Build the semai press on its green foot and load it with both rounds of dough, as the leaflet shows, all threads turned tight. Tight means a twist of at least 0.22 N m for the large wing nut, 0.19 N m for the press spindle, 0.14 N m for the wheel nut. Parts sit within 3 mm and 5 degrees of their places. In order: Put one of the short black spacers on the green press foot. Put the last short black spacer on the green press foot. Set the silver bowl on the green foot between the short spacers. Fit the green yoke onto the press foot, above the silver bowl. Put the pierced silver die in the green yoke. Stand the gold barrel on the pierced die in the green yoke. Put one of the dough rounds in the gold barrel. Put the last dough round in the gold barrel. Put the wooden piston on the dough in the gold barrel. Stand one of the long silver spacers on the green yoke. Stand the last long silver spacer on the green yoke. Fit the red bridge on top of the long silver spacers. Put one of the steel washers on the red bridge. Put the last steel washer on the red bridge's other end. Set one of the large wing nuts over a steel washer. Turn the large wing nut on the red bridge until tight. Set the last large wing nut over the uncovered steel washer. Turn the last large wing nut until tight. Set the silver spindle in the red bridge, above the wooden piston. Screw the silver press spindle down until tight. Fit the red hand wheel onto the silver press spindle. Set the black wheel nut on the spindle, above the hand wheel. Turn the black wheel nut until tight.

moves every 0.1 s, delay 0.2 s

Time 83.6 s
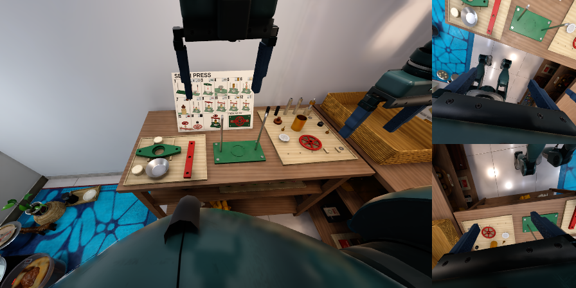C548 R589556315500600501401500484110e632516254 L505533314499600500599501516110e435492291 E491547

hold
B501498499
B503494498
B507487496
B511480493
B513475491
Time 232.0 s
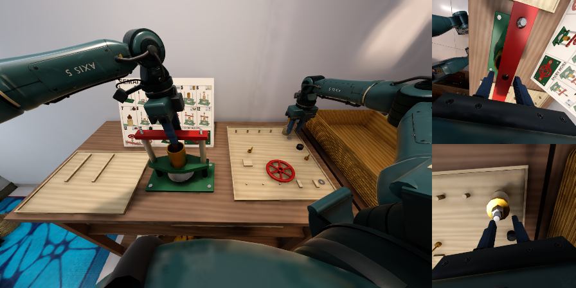C542 R593603390500600501599500516035e604532317 L473567335510600500502500600042e415522282 E476542

R500500499522509502500 L482471484500500501500e485482487
R499499499519508502500 L470478472
R499499499514506501500 L461487462500500502500
R499499500508504500500 L456491458500500502500
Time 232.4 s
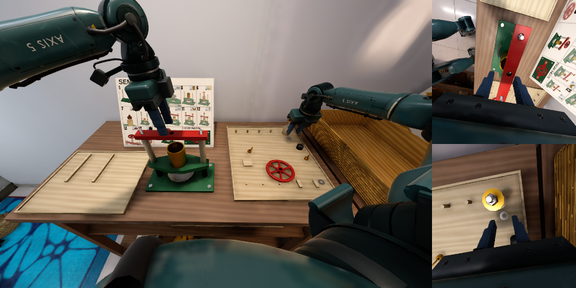C542 R593603389500596528600500503035e615535305 L467555330509600500502499600042e412516279 E476542

L456491456500500502500
R500500500 L456492456500500502500
L456493456499500503500e465500455
L456492456499500503500
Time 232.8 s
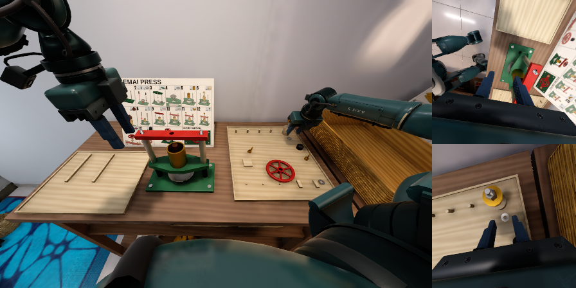C542 R593603389501593537600500498035e619538300 L449551312506600501502499600042e394515265 E476542

L456492455499500503500e472499448
L455492455e476498443
L456492456499500502500e480504444
L459492458499500502500e485510450
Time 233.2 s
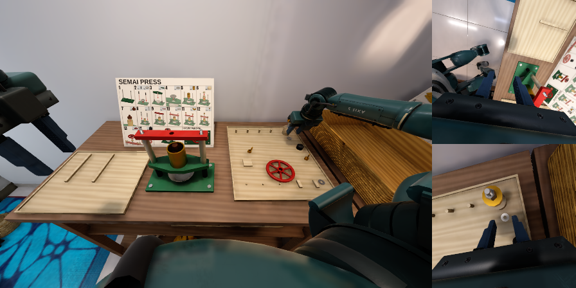C542 R593603389501593537600500498035e619538300 L430548293503600501502499600042e380515244 E476542

L463493463499500502500e489512456
L472495472499500502500
L482497481
L491498491
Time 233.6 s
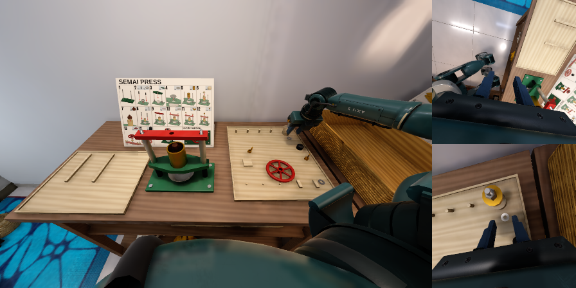C542 R593603389501593537600500498035e619538300 L414545276501600500502500600042e373518222 E476542

hold
hold
hold
R500509503
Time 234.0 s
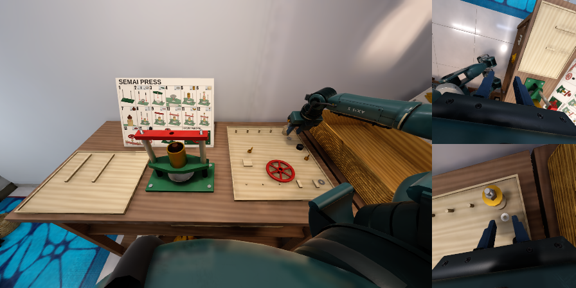C542 R593603389501593537600500498035e619538300 L411544272500600500502500600042e372520216 E476542

R500518507500499501500
R501521508
R501518508
R500514505
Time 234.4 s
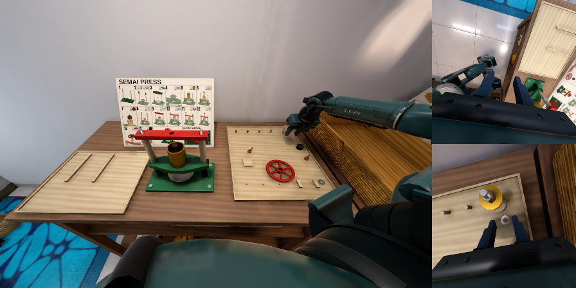C542 R593607391500593537600501499035e618537302 L411544273500600500502500600042e372520216 E476542

R500510502
R500506499
R501505499
hold
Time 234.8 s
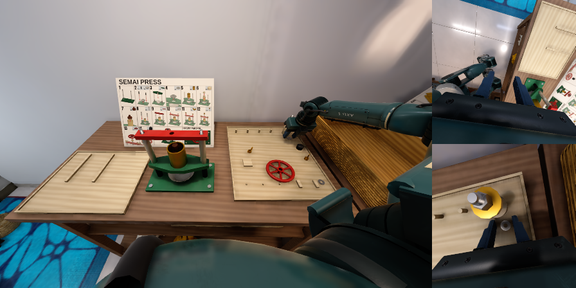C542 R593612393499593538600501499035e616537305 L411544273500600500502500600042e372520216 E476542

hold
R501503499
R501501499500500499497
R501500499 L500500500
hold
R501500500500500500497 L500500500
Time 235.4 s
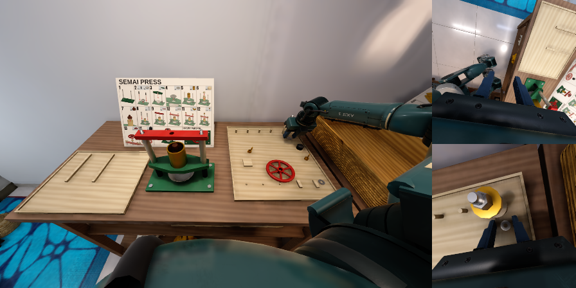C542 R593612393500593538600500499035e616537304 L411544273500600500502500600042e372520216 E476542

R500500500
R500500500500500500497
hold
R500500500500500500497
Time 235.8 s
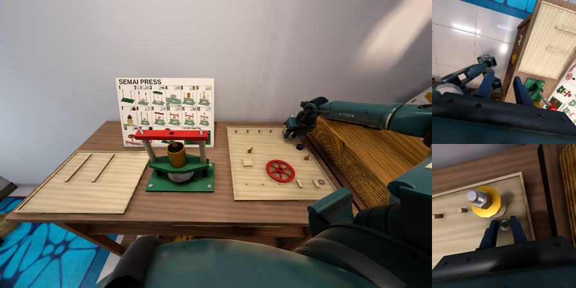C542 R593612393500592538600500499029e616537304 L411544272500600500502500600042e372520216 E476542

hold
R500500500500500500497
hold
R500500500500500500497
